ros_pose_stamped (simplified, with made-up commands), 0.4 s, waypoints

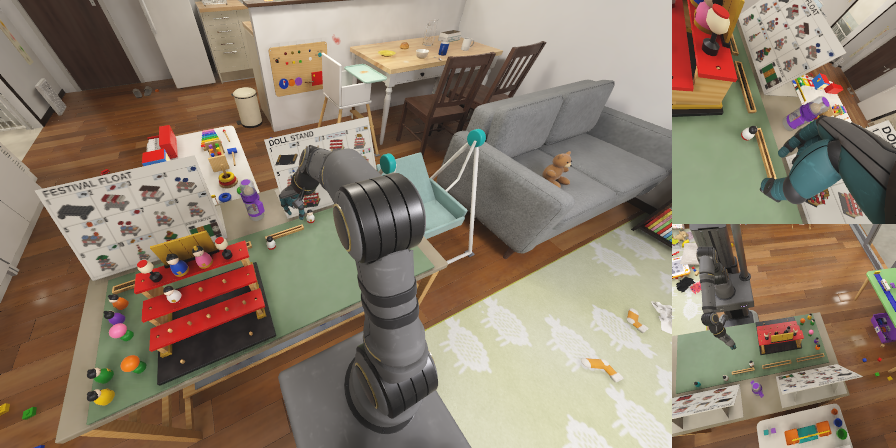R 523 16 202, -10 -7 -99, 84 52 -12, 19, tips 13 17 104, 13 62 106, 5 36 62. Base. Camera 11 125 728, 60 -28 -74, -42 -91 0
pose: {position: {x: 0.5228, y: 0.0163, z: 0.2024}, orientation: {x: -0.484, y: -0.873, z: 0.056, w: 0.028}}
gripper: {position: 0.0191}
thumb: {thumb_x: 0.0128, thumb_y: 0.0174, thumb_z: 0.1043}
index: {index_x: 0.0130, index_y: 0.0619, index_z: 0.1056}
middle: {middle_x: 0.0051, middle_y: 0.0362, middle_z: 0.0623}
base: {forward: 0.0000, left: 0.0000, turn_left: 0.000}

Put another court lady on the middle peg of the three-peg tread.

pose: {position: {x: 0.5489, y: 0.0469, z: 0.1744}, orientation: {x: -0.680, y: -0.729, z: 0.056, w: 0.050}}
gripper: {position: 0.0195}
thumb: {thumb_x: 0.0129, thumb_y: 0.0168, thumb_z: 0.1051}
index: {index_x: 0.0130, index_y: 0.0620, index_z: 0.1056}
middle: {middle_x: 0.0051, middle_y: 0.0362, middle_z: 0.0627}
base: {forward: 0.0000, left: -0.0001, turn_left: 0.000}
